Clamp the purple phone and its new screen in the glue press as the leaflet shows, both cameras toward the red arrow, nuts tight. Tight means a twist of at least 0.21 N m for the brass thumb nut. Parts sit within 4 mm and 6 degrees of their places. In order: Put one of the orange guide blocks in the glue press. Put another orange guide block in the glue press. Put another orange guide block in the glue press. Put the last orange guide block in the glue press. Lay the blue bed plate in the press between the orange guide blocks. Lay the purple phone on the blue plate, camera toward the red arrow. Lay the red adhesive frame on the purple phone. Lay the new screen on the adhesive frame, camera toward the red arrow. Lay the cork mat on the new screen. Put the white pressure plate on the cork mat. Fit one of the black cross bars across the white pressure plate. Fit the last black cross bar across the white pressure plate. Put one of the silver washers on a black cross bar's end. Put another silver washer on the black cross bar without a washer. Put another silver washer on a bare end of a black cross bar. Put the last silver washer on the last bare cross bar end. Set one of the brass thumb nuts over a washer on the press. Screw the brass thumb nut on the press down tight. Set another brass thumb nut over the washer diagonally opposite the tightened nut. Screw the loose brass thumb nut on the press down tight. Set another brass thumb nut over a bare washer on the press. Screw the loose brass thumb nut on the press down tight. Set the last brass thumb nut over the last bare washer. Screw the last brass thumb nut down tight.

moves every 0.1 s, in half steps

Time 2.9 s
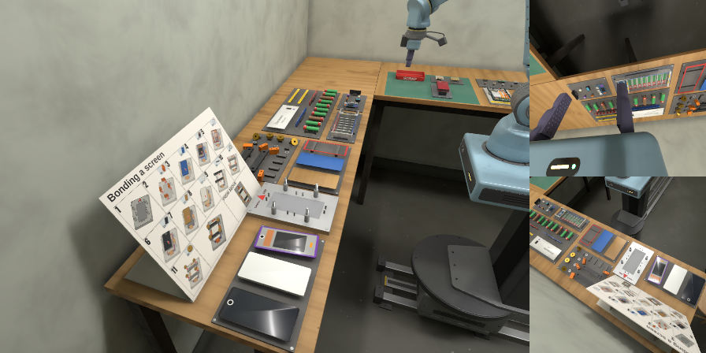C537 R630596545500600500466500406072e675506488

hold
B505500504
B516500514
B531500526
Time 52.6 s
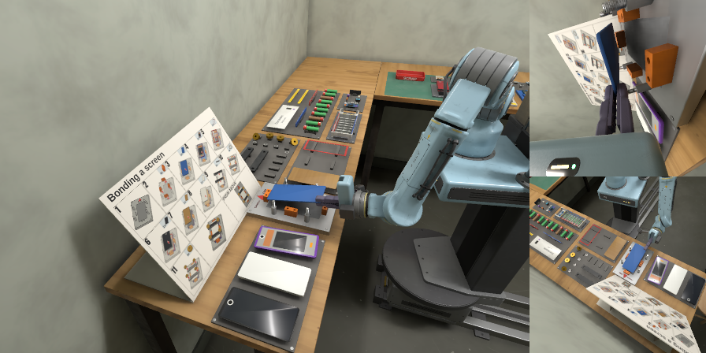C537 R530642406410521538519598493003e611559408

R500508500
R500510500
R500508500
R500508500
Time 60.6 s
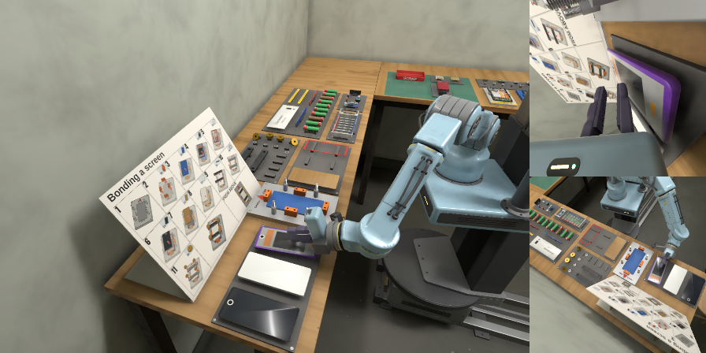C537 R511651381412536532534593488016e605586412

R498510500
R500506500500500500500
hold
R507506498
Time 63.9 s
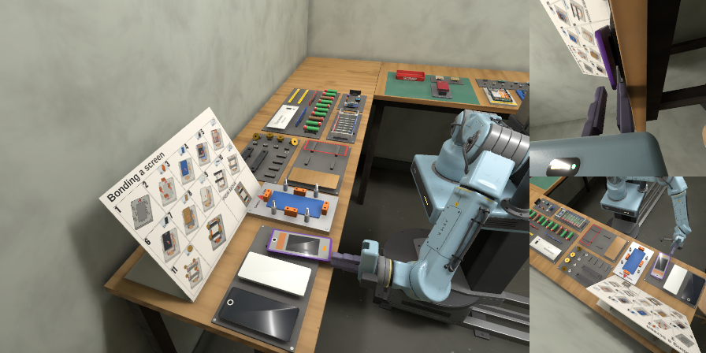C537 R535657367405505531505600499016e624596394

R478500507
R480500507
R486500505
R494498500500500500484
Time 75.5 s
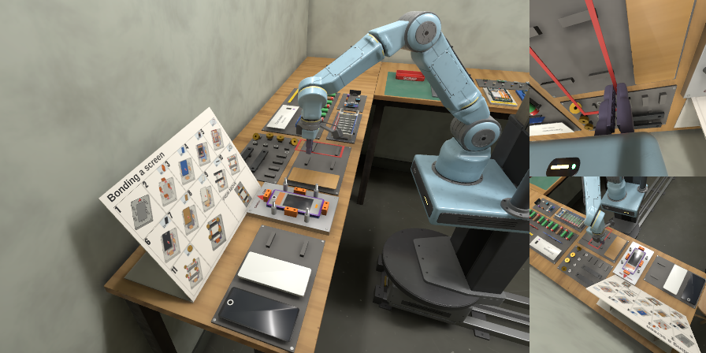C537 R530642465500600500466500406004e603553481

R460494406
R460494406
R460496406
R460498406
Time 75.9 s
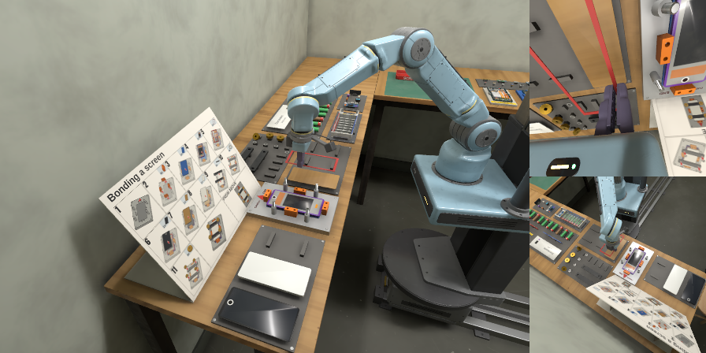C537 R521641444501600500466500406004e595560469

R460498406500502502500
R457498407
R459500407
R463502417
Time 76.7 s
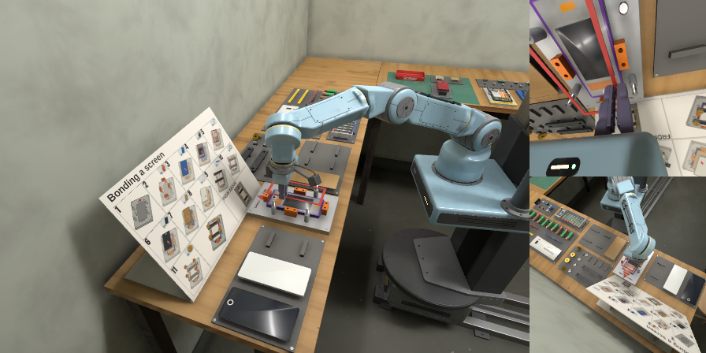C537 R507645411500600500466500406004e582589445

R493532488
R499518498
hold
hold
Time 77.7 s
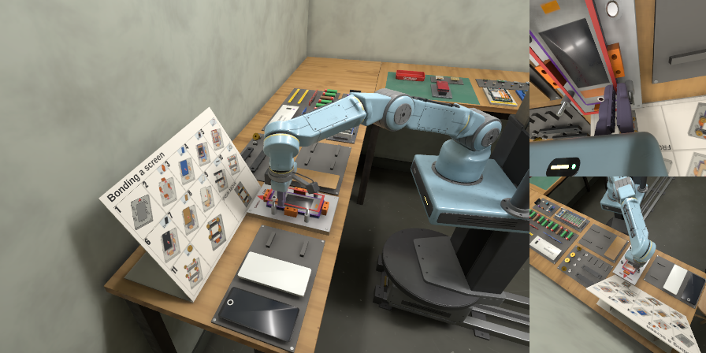C537 R507648411501600501466501406004e581593444

R503506505508500494500
R505506503508500494500
R505506503508500494500
R502508500
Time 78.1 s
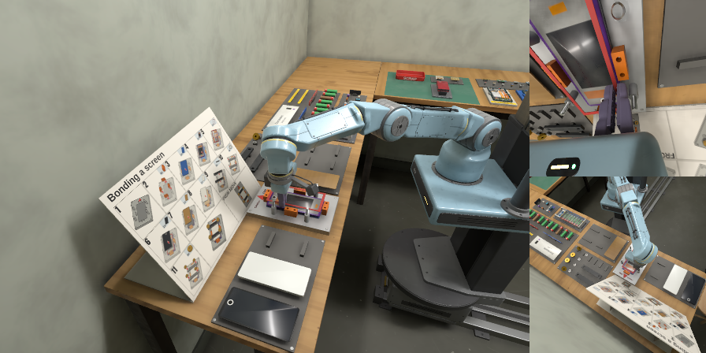C537 R508650411506600506466508406004e580600441

R500510500
R498506500
R497504497
R496506499497500503500
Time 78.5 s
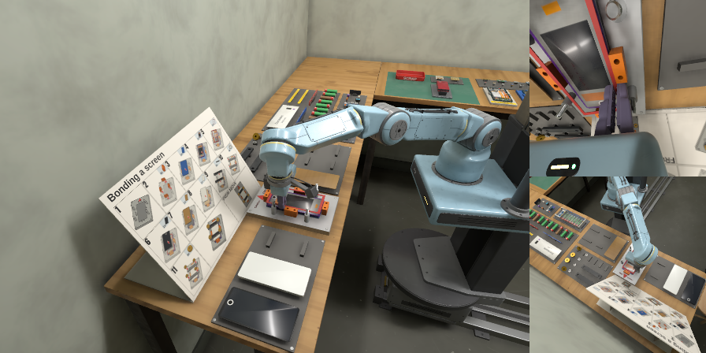C537 R507651411505600506466508406004e579602440

R500508500493500504500
R500508500490500506500
R500508500492500506500
hold
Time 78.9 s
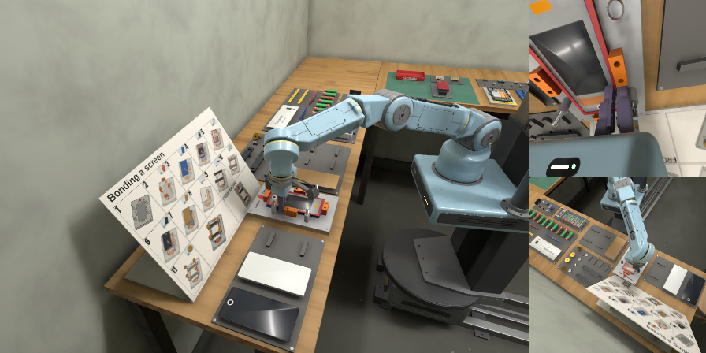C537 R507652411501600501466501406004e581594444

R500502500
hold
hold
R500500500
R500498500500500500510
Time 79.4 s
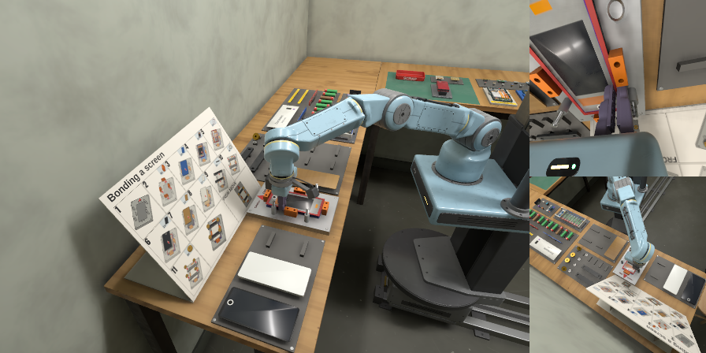C537 R507653411501600501466501406004e581593444

R500498500500500500507
hold
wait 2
R500498500
R500492498
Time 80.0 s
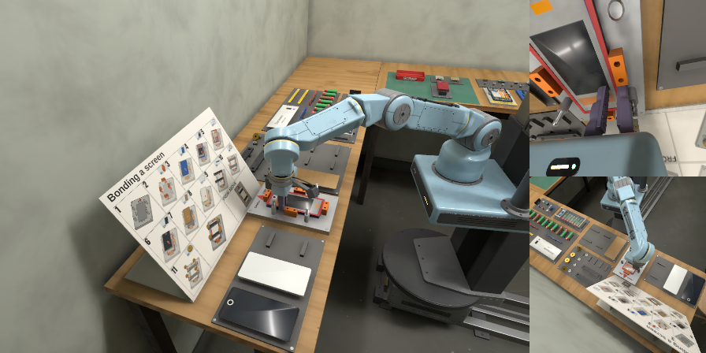C537 R507652411501600501466501406013e581593444

R500474498
R499458496500496502500
R494458474499476512500
R490468448499454522500
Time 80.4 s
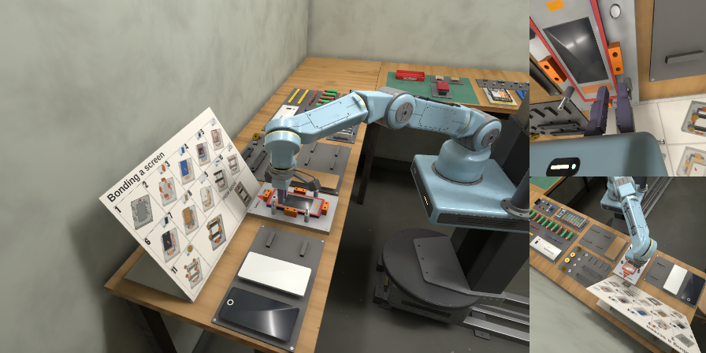C537 R506645409497600500473499404013e582591443

R489482427498436533500
R487494419501426539500
R487498410506422543500e520474486
R488498408510422544500
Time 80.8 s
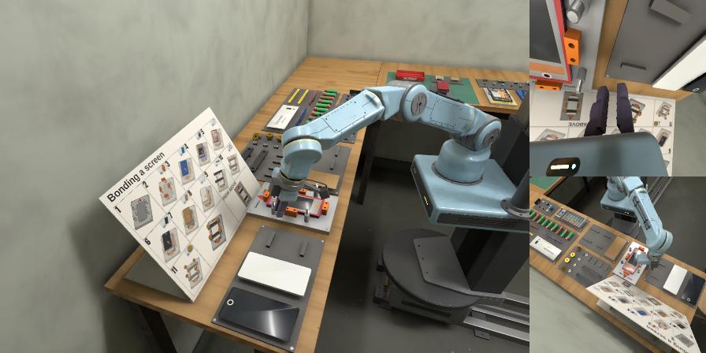C537 R504643391471596493526501403013e587585439

R487496412515424547500
R487496410519428550500
R488498408524430551500
R485500410530434553500
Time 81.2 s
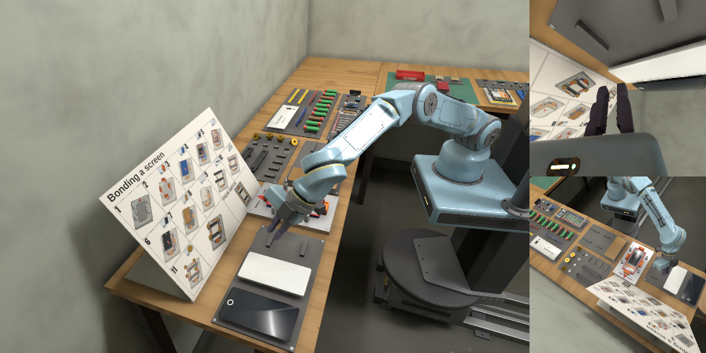C537 R501642374448584484564526428013e591585432

R487502412536438554500
R487506410540442555500
R487516410543446558500
R489522413545452559500
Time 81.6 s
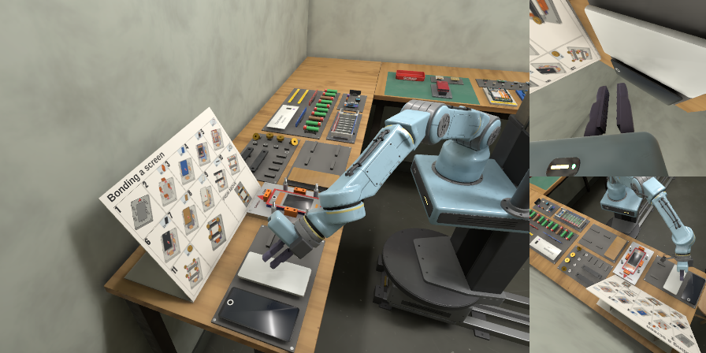C537 R498643353424561475565574481013e595593419

R492530426541460551500
R493536438533470541500
R494528466518484525500
R499516487506494510500
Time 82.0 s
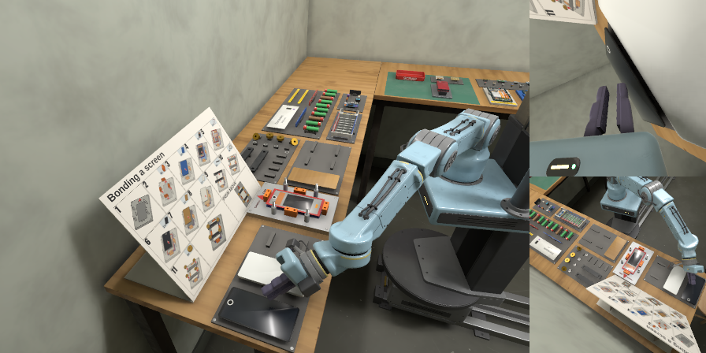C537 R497650340415543470541590514013e599608409

R498504500
hold
hold
hold
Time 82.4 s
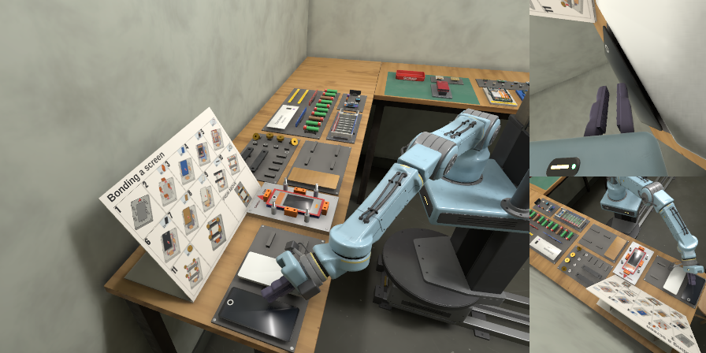C537 R496650340415542469540591514013e599608409

hold
R500502500
R500512500
R500522500
R500518500
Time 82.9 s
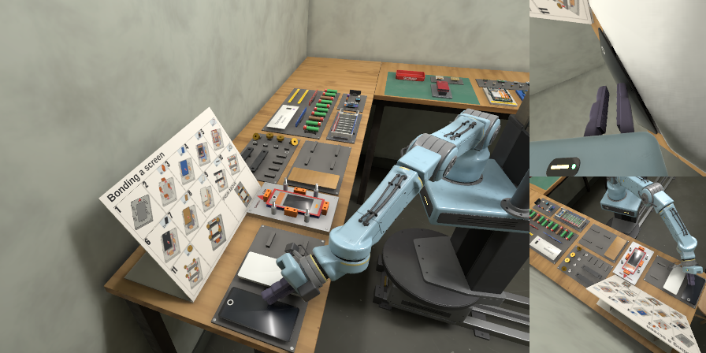C537 R496653340415543469540591514013e599610409

R500508500
hold
hold
R508506500
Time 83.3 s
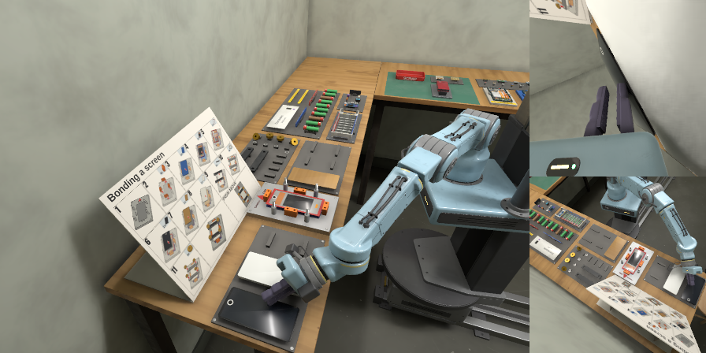C537 R496653340415542469539591514013e599610408

R518506502
R522506503
R521506505
R521504505
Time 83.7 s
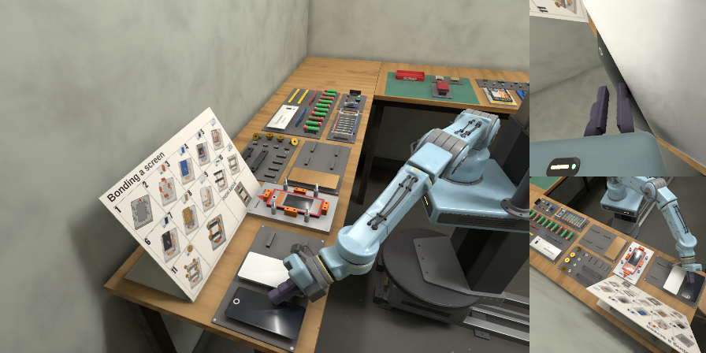C537 R500653340415542469539591514013e603604406

R524504504
R522502503
R520502503
R512502503
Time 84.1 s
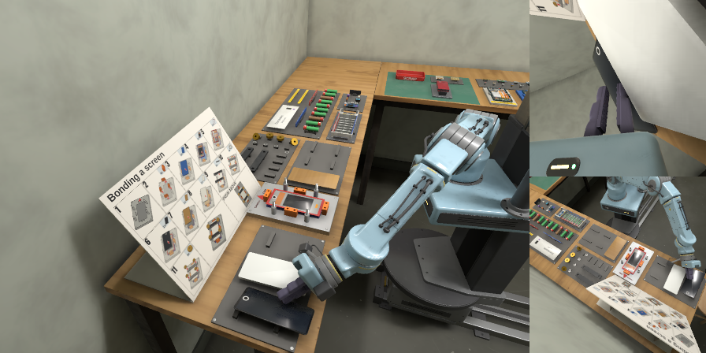C537 R505654340415542469540591514013e608600403

hold
hold
R500494500
R504490501500502502500
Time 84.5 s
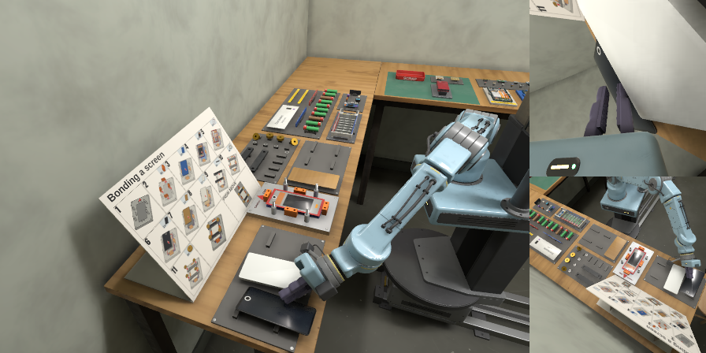C537 R506654340415542469540591514013e609599403

R521490497500512510500
R544494490500522518500
R555494485498528524500
R557494487496528526500
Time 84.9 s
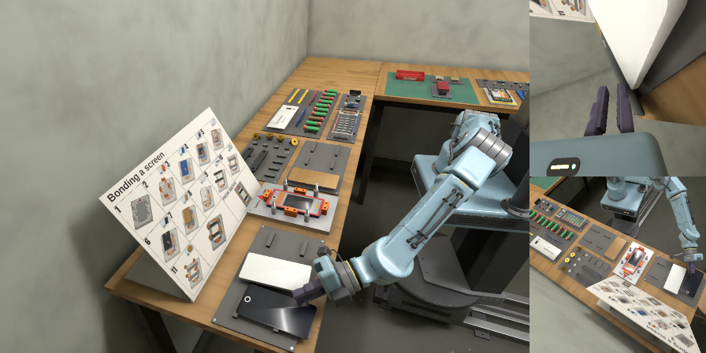C537 R512652339408534479533594510013e619601395

R557496487496528524500
R555498487498528524500
R539506491498528524500
R526516496499526522500
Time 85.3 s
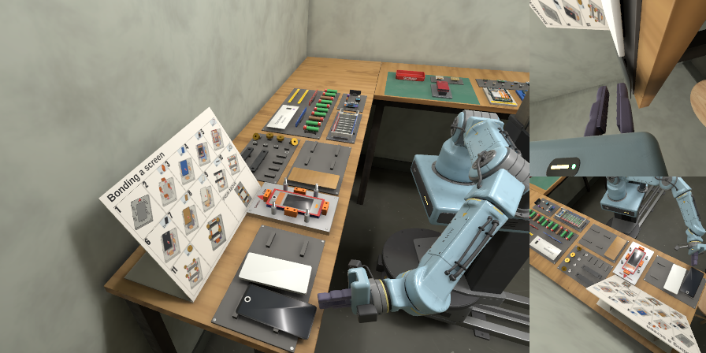C537 R524652336401514500514599502013e629610387

R511522499498520516500
R502520500500514510500
R500512502499506506500
hold
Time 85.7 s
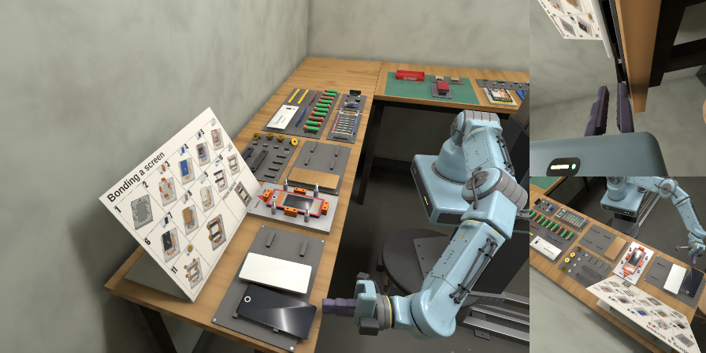C537 R526656336401505511505600500013e629621386

R500498500
hold
hold
hold
R490506500502504500500
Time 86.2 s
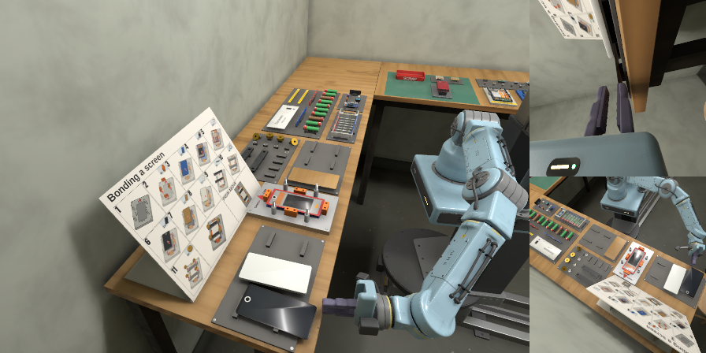C537 R526655336401505511505600499013e629621386

R482510500502506500500
R479510501
R479502501
R479502503
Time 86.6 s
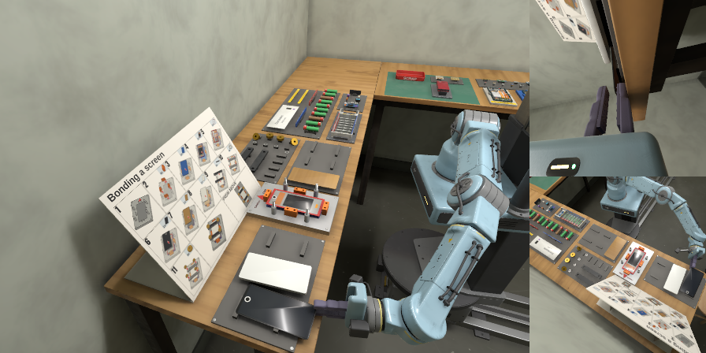C537 R521657337401505513505600500013e623628388

R479500503
R485498502
R485500502500500500487
R487496503
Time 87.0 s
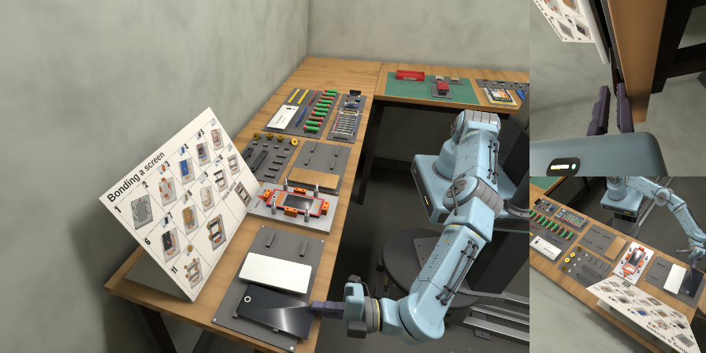C537 R520657336401506514506600500007e621629389

R486492505
R486488505
R486486505
R496494501
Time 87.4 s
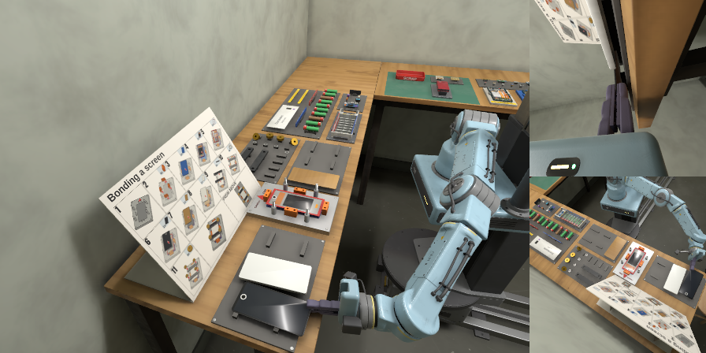C537 R518655337401505514505600500001e620629390

hold
hold
hold
hold
R502476507
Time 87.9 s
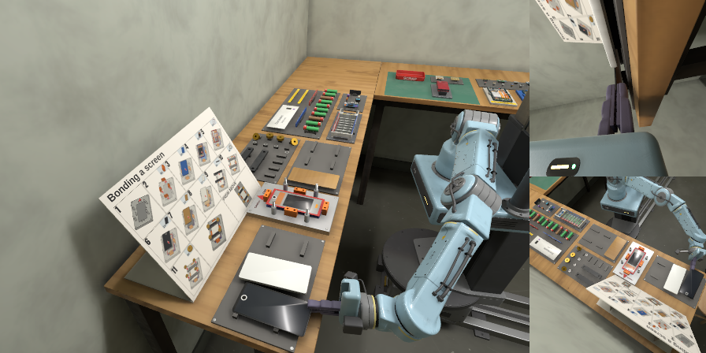C537 R518655337401505513505600500001e620628390

R506454518
R510452535
R511470548
R513474557
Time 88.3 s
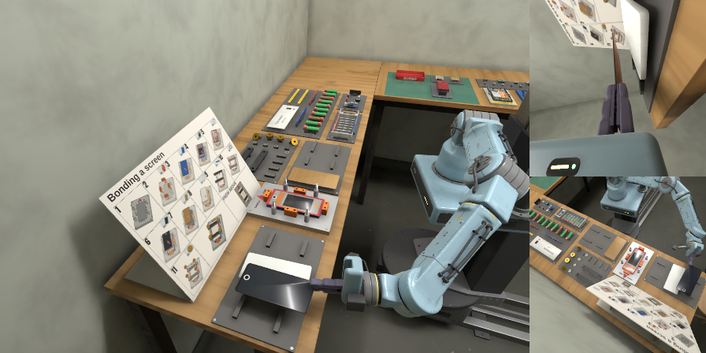C537 R520646346401505513505600500001e627612388

R516478570498500500500
R519484583
R521488592
R520490594
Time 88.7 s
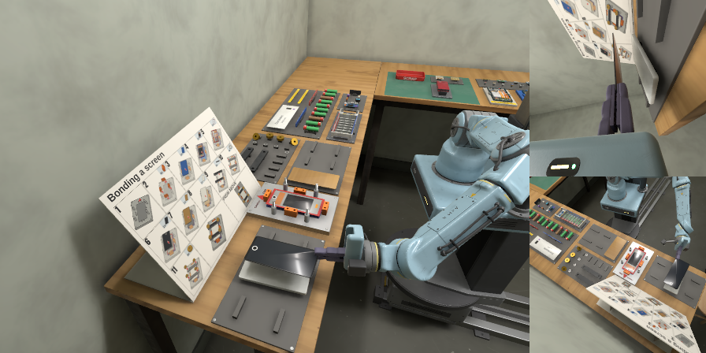C537 R524642364401505512505600499001e637597388

R521490598499500498500e528446511
R522490596e521448515
R521490598
R520494596
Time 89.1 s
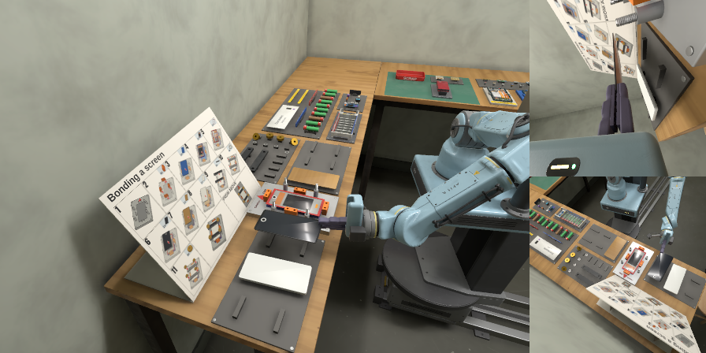C537 R529639385401506512506600499001e643586391

R520496596
R522498596498500500500
R522500596e495468519
R520500594e491474518
